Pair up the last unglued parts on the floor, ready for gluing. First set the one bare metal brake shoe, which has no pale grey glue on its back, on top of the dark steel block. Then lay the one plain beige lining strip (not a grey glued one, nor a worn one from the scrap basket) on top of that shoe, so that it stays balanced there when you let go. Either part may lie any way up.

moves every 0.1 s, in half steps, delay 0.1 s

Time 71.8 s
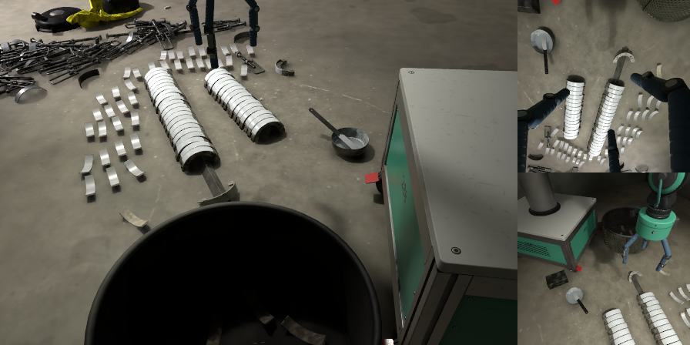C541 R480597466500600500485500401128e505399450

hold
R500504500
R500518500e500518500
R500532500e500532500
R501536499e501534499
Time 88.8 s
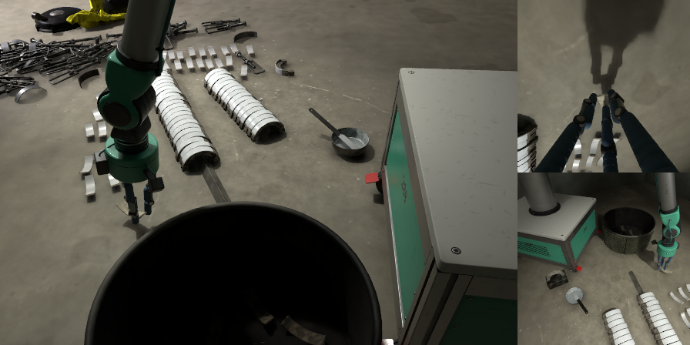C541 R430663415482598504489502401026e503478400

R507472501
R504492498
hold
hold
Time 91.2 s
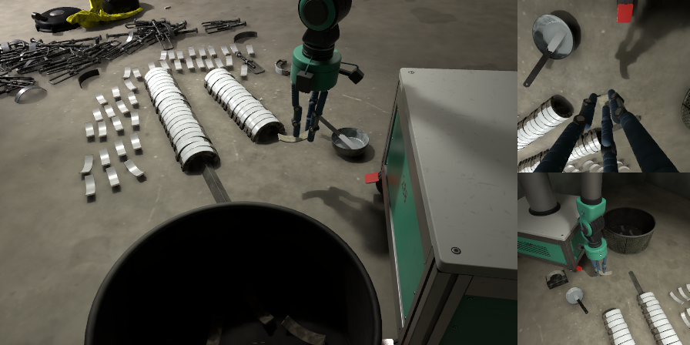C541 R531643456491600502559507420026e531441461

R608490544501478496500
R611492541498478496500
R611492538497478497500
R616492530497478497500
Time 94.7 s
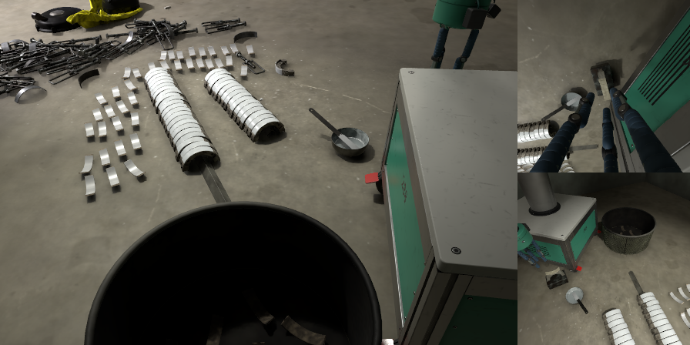C541 R601620465491599488590503456037e604421497

hold
hold
hold
hold
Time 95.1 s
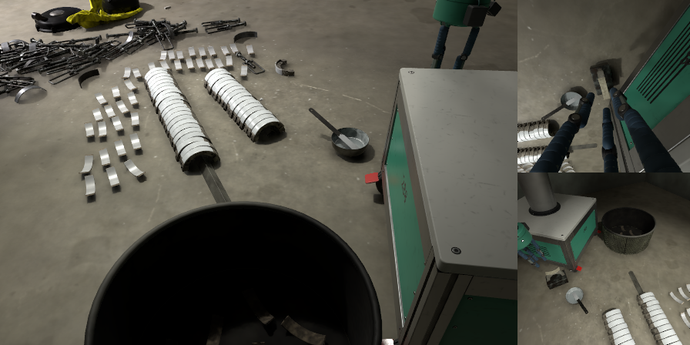C541 R601620465491599488590502456037e604421498

hold
hold
hold
hold
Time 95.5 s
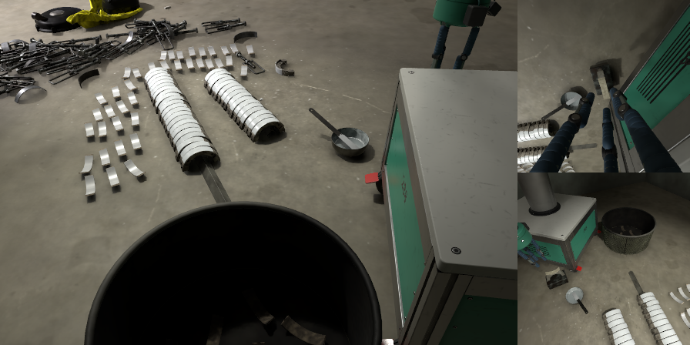C541 R601620465491599488590502456037e604421498

hold
hold
hold
hold
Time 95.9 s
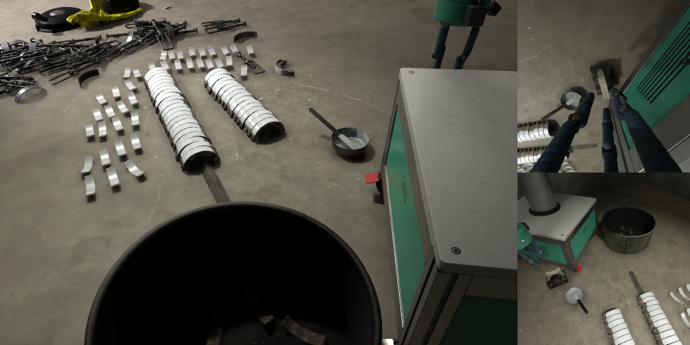C541 R601620465491599488590502456037e604421498

done
